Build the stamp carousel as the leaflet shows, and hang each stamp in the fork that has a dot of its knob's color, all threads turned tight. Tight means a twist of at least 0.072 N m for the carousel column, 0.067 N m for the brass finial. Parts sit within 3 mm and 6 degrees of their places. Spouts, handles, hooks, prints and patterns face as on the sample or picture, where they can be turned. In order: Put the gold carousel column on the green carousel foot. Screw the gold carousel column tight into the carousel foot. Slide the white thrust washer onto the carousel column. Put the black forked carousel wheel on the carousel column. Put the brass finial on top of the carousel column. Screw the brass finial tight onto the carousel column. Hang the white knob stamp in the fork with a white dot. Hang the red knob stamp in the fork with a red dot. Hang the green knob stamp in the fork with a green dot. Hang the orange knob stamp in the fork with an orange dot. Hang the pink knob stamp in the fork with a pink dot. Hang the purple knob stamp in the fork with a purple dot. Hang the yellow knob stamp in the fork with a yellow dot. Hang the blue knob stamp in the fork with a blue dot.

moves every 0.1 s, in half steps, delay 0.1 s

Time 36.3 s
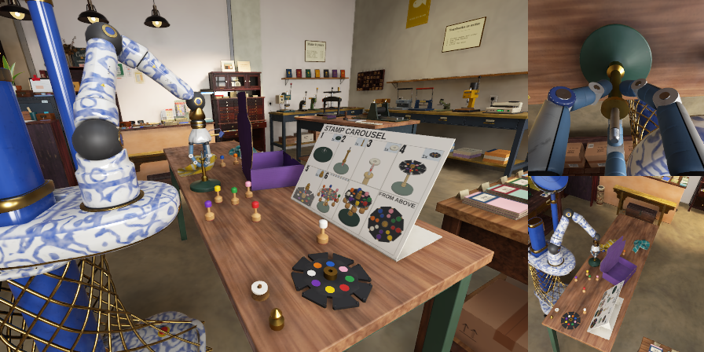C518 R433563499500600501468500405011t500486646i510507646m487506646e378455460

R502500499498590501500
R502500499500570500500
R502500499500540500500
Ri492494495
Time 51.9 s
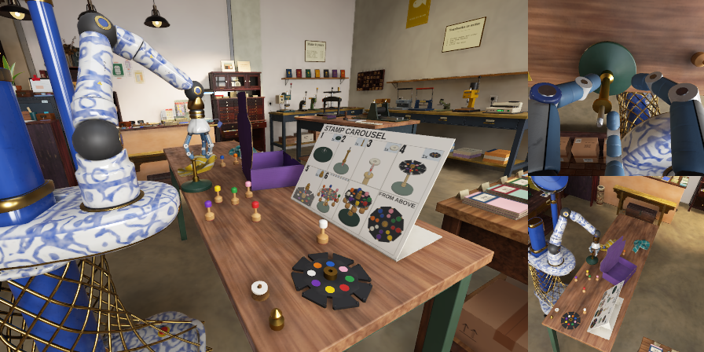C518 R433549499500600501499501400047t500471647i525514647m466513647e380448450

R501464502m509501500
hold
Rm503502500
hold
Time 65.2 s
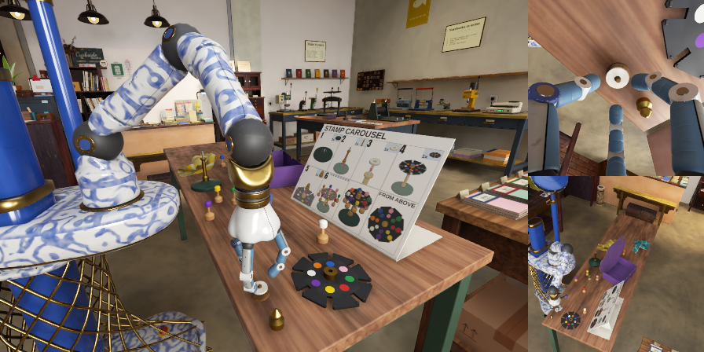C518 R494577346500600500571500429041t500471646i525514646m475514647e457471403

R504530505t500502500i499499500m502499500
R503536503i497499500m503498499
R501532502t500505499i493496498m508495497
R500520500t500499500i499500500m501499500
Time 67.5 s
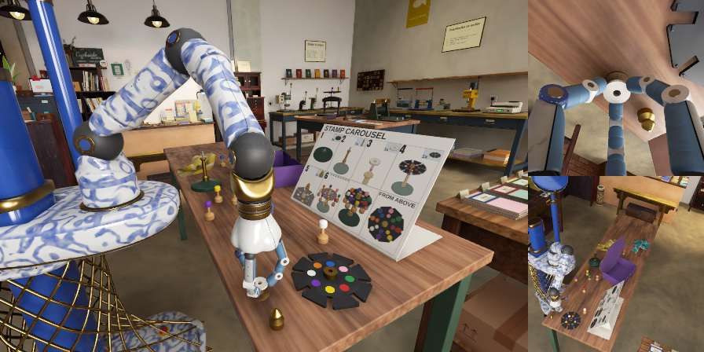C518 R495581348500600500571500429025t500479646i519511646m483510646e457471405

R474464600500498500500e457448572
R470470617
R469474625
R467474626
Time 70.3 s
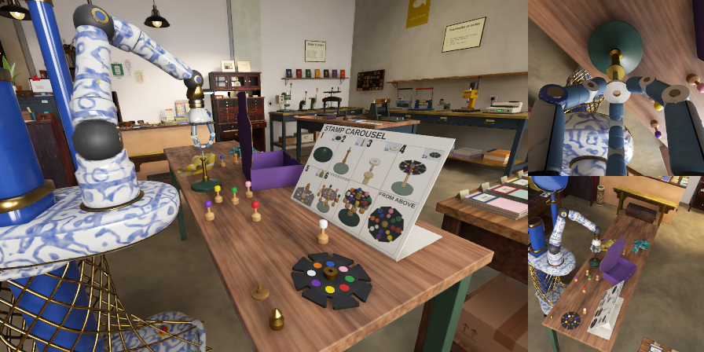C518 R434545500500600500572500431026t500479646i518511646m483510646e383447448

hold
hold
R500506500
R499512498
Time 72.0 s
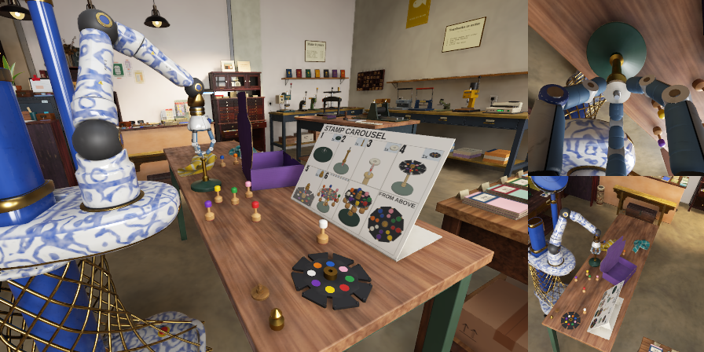C518 R433551500500600500573500431026t500479646i518511646m483510646e383448450

R499510498
R501522497
R502526499
R500520500t500505498i491495496m508497496
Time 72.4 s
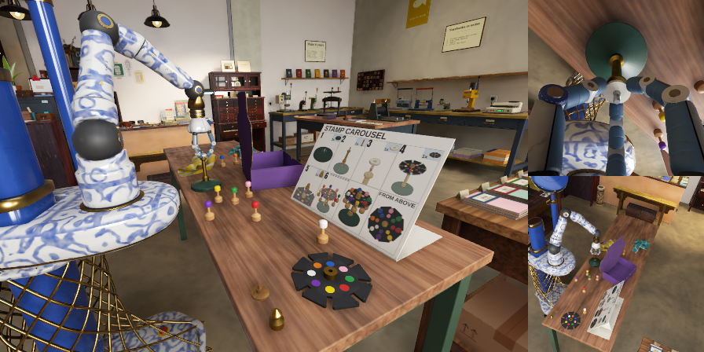C518 R434554500500600500573500431026t500479646i518511646m483510646e383449452

R500510500t500502500i497498499m503499499
Rt500499500i501500500m499500500
R500500500t500499500i501501500m499501500
Rt500498500i501501500m498501500
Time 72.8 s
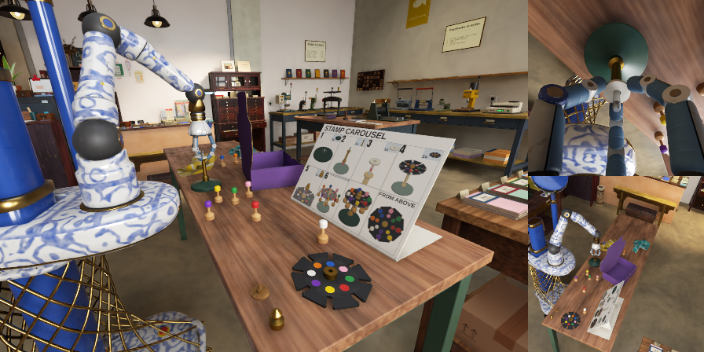C518 R434556500500600500573500431029t500478647i520512647m481511646e383450453

Rt500498500i502501500m498501500
Rt500496500i503502500m497502500
Ri502501500m497502500
Ri502501500m497502500
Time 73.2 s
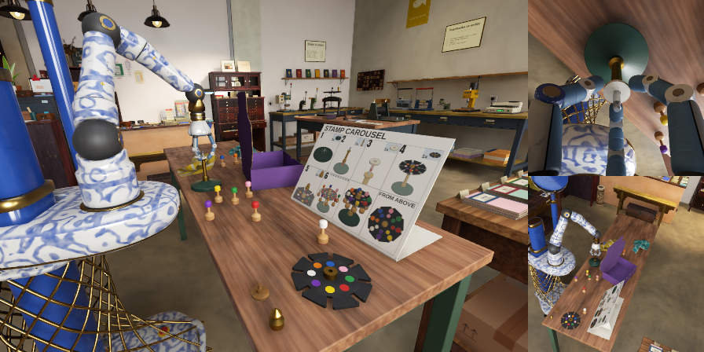C518 R434556500500600500573500431036t500474647i523513647m478513646e383450453

Rt500499500
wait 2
R500482500
R500462500
R502442495
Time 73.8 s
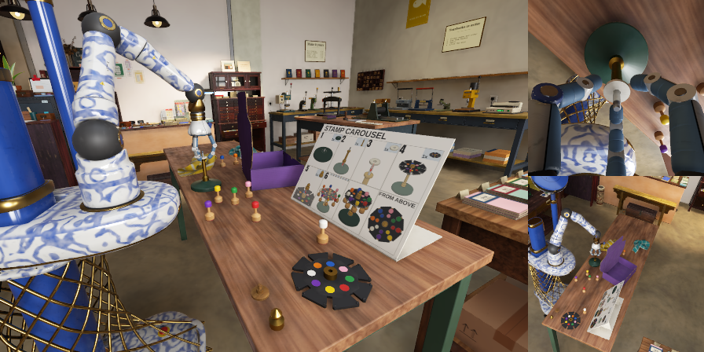C518 R434553500500600500573500431038t500473647i523514647m477514646e383448451

R509434486
R529444463e510480460
R548466436498498501500
R565484413
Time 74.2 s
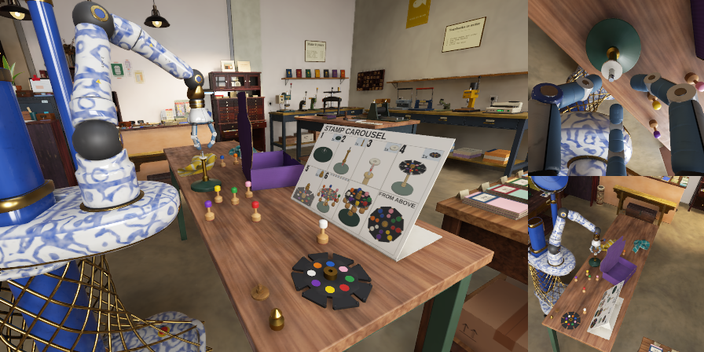C518 R437542494500600500573500431038t500473647i523514647m477514646e385444442

R575496399
R576508391
R574518390
R572530391
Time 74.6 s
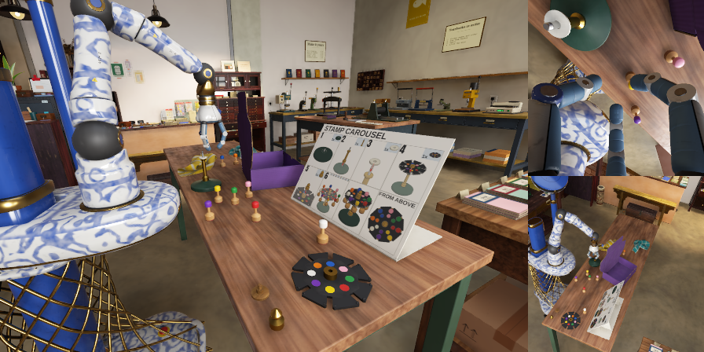C518 R453542473499600500573501432038t500473647i523514647m477514646e393441434

R569540390
R570544392
R570542392e550518534
R572540391e562522532
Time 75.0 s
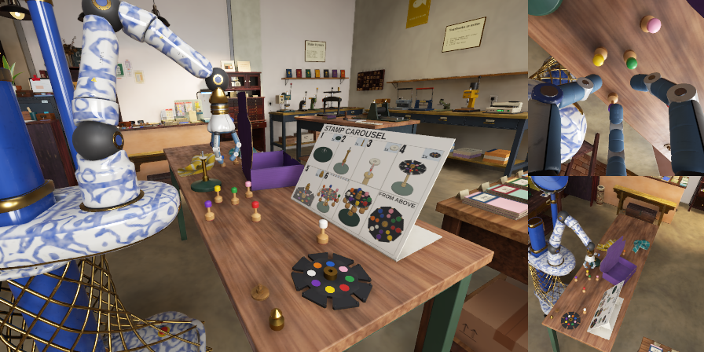C518 R467550451499600500573501432038t500473647i523514647m477514646e402443438

R572536391e573526523
R574532390e582528513
R572530391e588530505
R574528390e591534493
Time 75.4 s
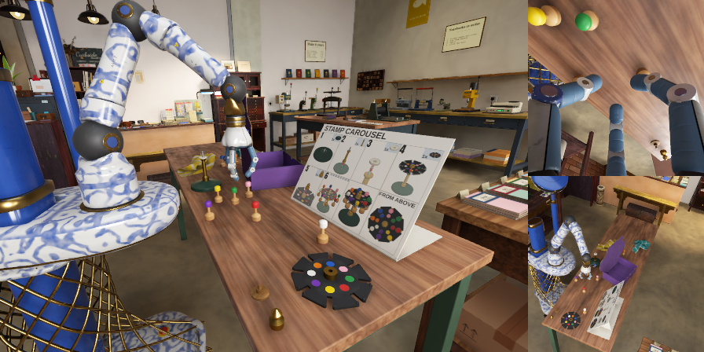C518 R482557428499600500573501432038t500473647i523514647m477514646e419449441

R574526390e592538484
R575526390e592544473
R574524390e589546464
R574524390e587550454
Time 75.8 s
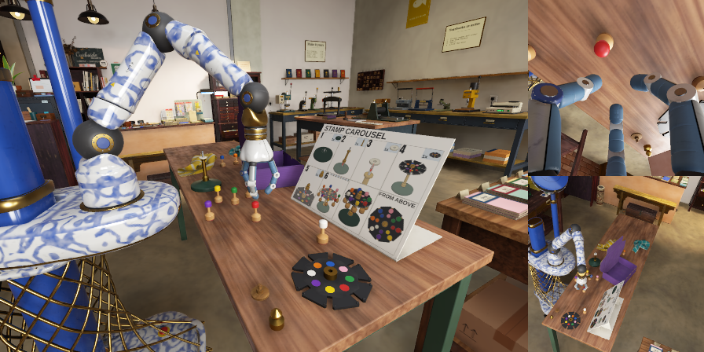C518 R498563406499600500573501432038t500473647i523514647m477514646e439459436

R574524392e582556447
R576526391e577560438
R575524390e572566430
R576524391e567570423
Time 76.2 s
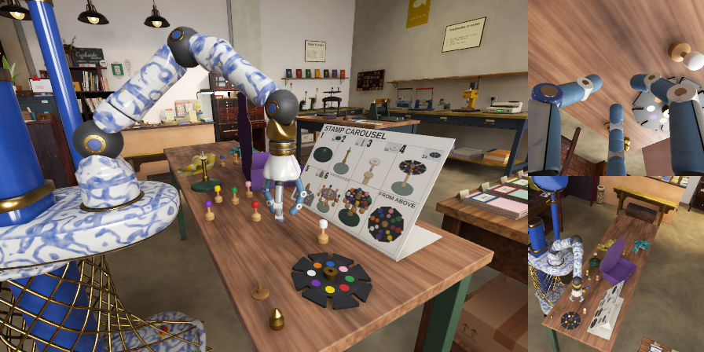C518 R513568383499600500573501432038t500473647i523514647m477514646e456472423

R574524392e558576418
R571524400e549578415
R561522414500500496500e536576420
R541526444
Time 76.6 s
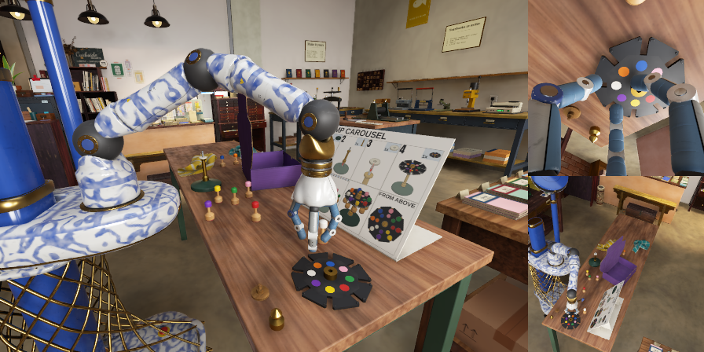C518 R528573361498600500573501432038t500473647i523514647m477514646e467488405

R522528472
R509518495
hold
hold
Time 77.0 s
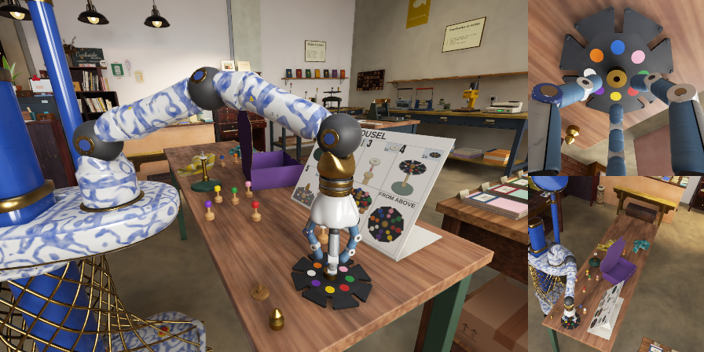C518 R532578355500600500573500432038t500473647i523514647m477514646e469493402

hold
R503514501
R501528504t500502500i498499500m502499500
R501536502t500504499i496497499m504497499
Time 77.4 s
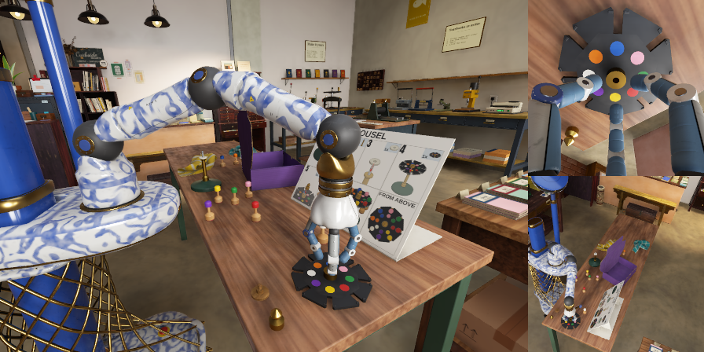C518 R532579356500600500573500432038t500473647i523514647m477514646e469494402

R499532503t500501500i499499500m501499500
R500518500
R500506500
hold
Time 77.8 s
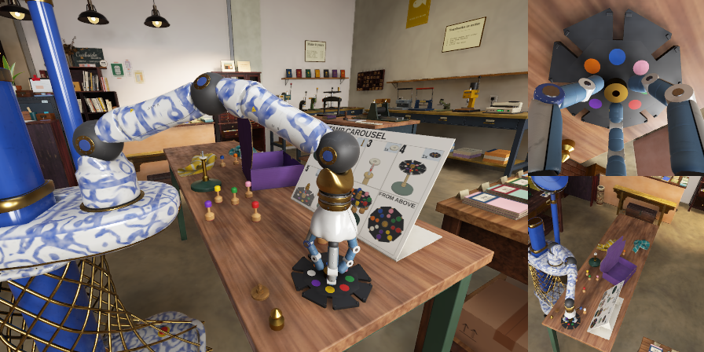C518 R532585356500600500573500432034t500475647i522513646m478513646e470496402

Rt500503500i498499500m502499500
Rt500505500i496498500m503498500
Rt500505500m504498500
Rt500505500i496498500m504498500
Rt500505500i496498500m504498500
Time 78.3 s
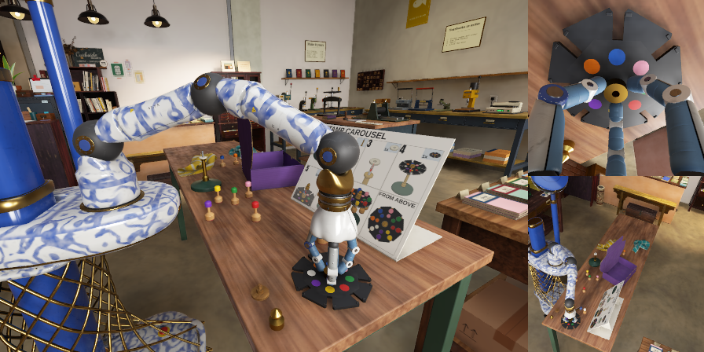C518 R532585356500600500573500432027t500479647i519511646m481511646e470496402

Rt500501500i496497500m501499500
Rt500503498i496497498m504497498
Rt500509495i489493494m511493494
Rt500513494i485492492m515491492
Rt500510496i489493494m512493494
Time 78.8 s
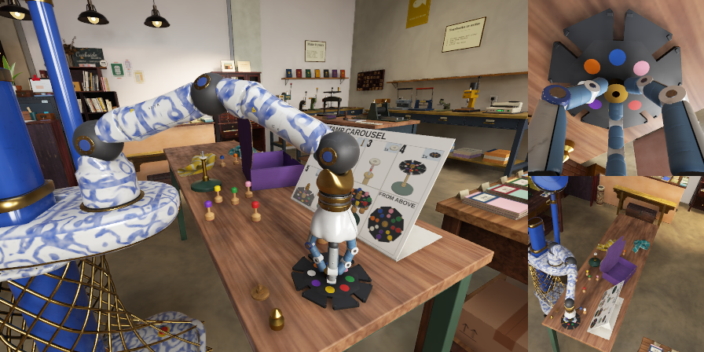C518 R532585356500600500573500432022t500482646i516510646m483510646e470496402

hold
hold
R500482500i489493494
R499462503
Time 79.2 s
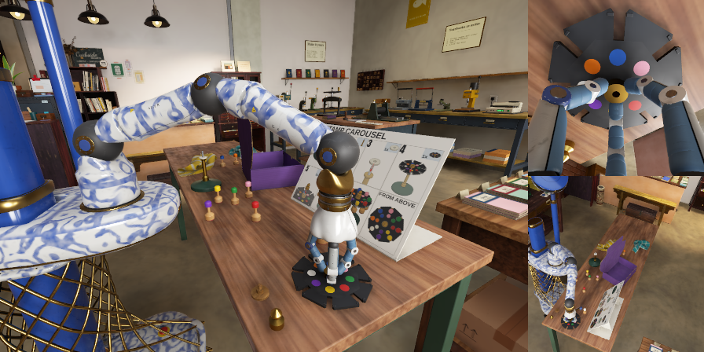C518 R532584356500600500573500432022t500482646i516510646m483510646e470496402

R492436512t500511495i488492493m513493494
R484418525i487492493m513492493
R467418553t500513494i485491492m515491492
R448432578t500514493i484490491m516490491e459418578
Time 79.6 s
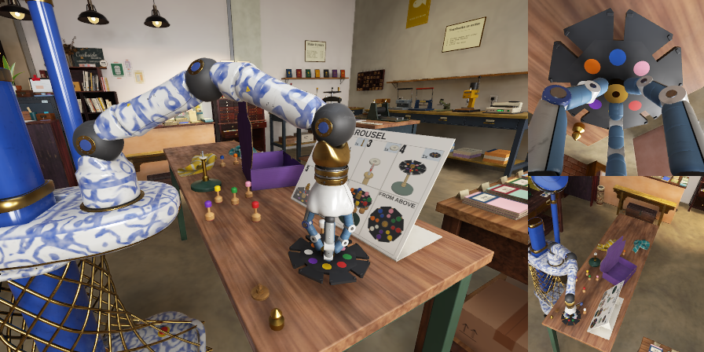C518 R528569361501600500573499432022t500482646i516510646m483510646e465484408

R437448597
R433460605
R430468608t500513494
R428468609
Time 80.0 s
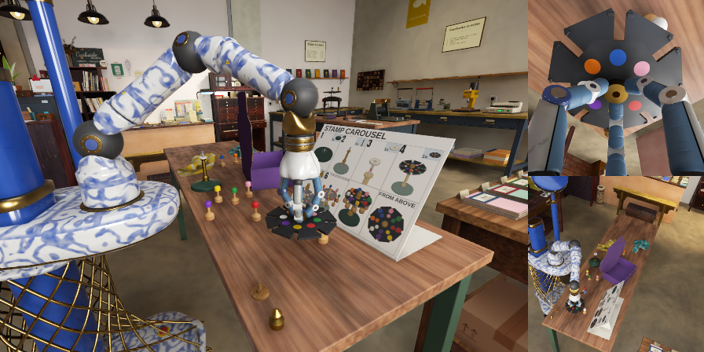C518 R515560382501600500573499432021t500482646i516510646m483510646e452467425

R426470610
R426470608e416448556
R426470608500500504500e412452549
R426472608e409454535
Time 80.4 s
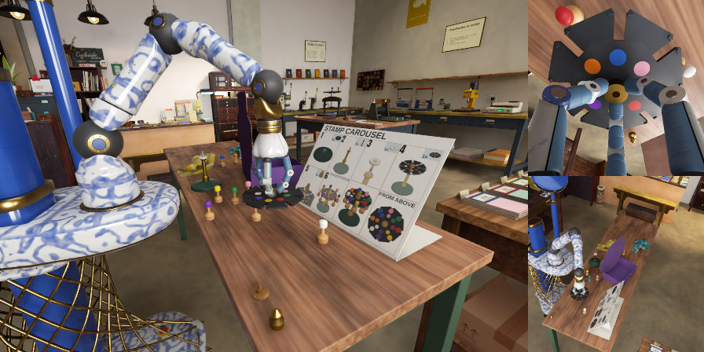C518 R500554404501600500573499432021t500482646i516510646m483510646e434455436

R426474608e405458521
R426474608e406462511
R424474609e408464499
R423474607e413468486
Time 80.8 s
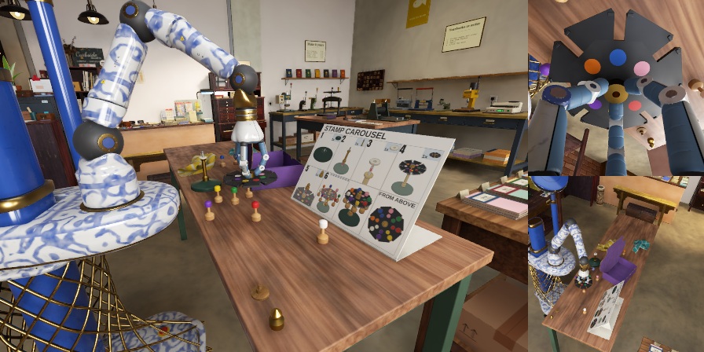C518 R484549427500600500573499432021t500482646i516510646m483510646e414446438

R423476607e420472477
R423478607e432478468
R424478609e446482465
R426480608e458488469
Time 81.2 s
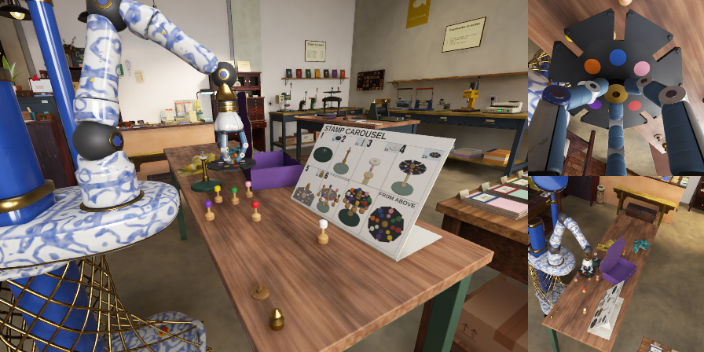C518 R468544448500600499573499432021t500482646i516510646m483510646e399441432

R426480608503502501500e468492478
R426482608e473496491
R426484610e476500509
R427484612
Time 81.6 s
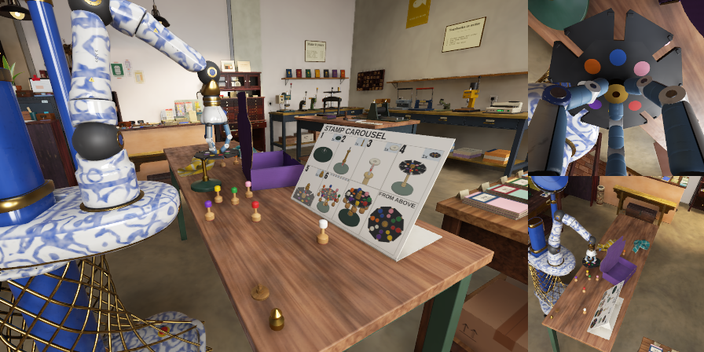C518 R453541471500600500573500431021t500482646i516510646m483510646e393440430

R427486612
R431488610
R439496598
R450504581
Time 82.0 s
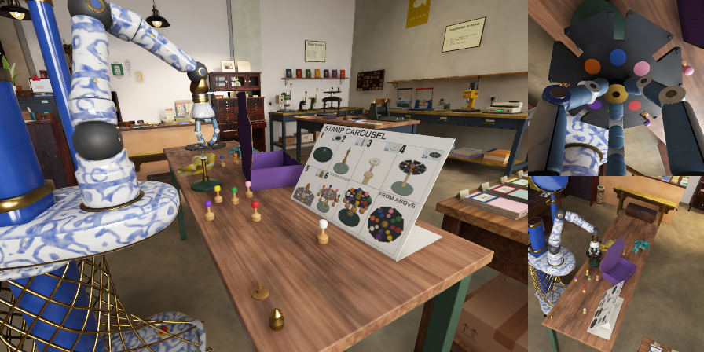C518 R438538493500600500573499431021t500482646i516510646m483510646e387443439

R469518548
R487526522i485489490
R498520507
hold
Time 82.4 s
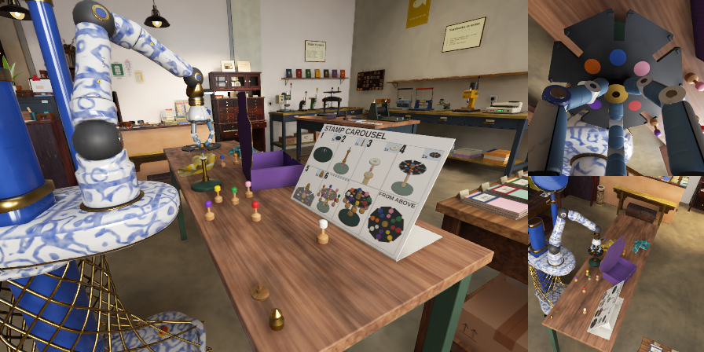C518 R434542500500600500573500431021t500482646i516509646m483510646e385445445

hold
hold
R500504500501500502500
R500510500
R500512500501500502500
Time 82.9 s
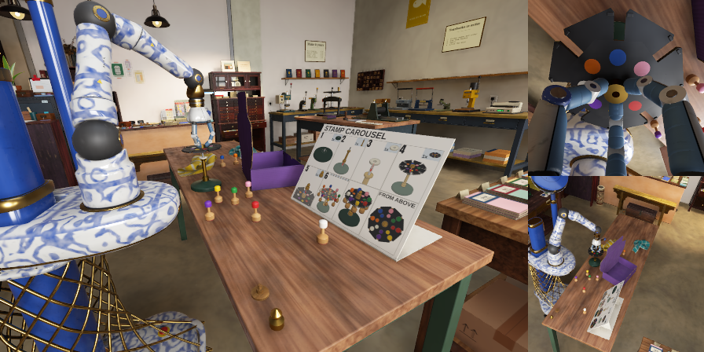C518 R434543500499600500573501431021t500482646i516509646m483510646e385446445

R502510499
R502506499
hold
hold
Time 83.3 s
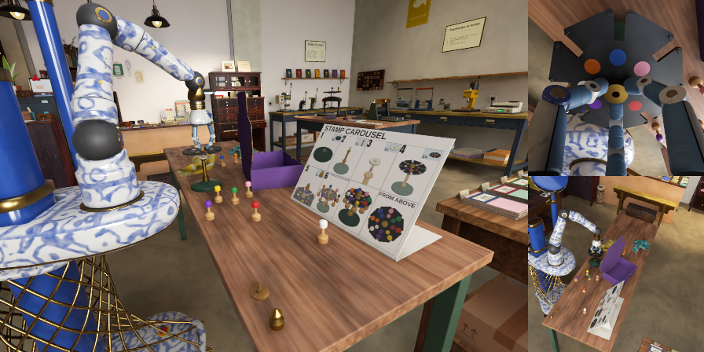C518 R434545500499600501573501431021t500482646i516509646m483510646e385446446

hold
R500502500
R500508500
R500510500
R500510500
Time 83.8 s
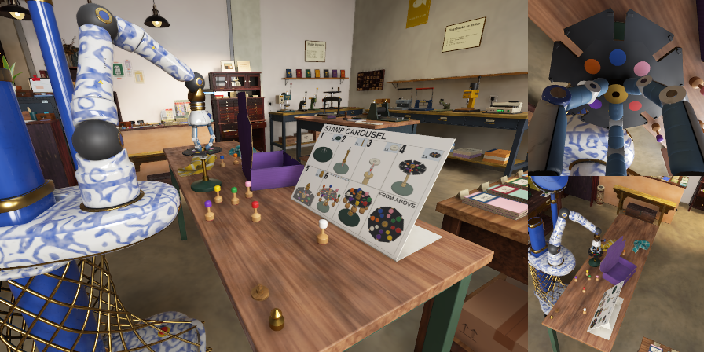C518 R434546500499600501573501431021t500482646i516509646m483510646e385446447

hold
hold
hold
hold
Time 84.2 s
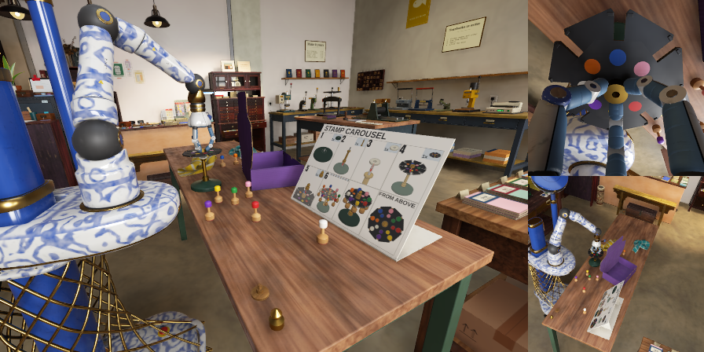C518 R434547500499600501573501431021t500482646i516509645m484510646e385446447

Ri486489492
R498502501
hold
R499502498
hold
R501502497
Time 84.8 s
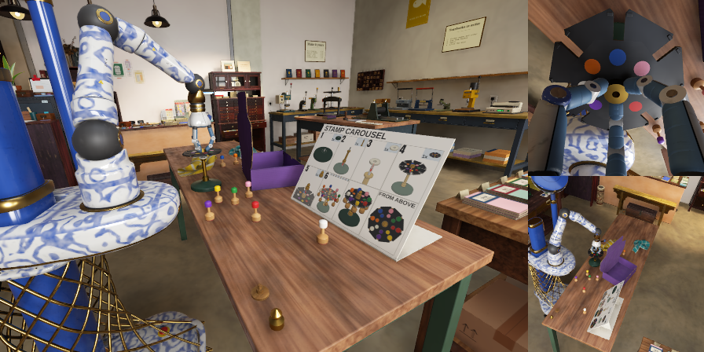C518 R434547500499600501573501431021t500482646i516509646m484510645e385446447

hold
hold
R502502499
hold
hold
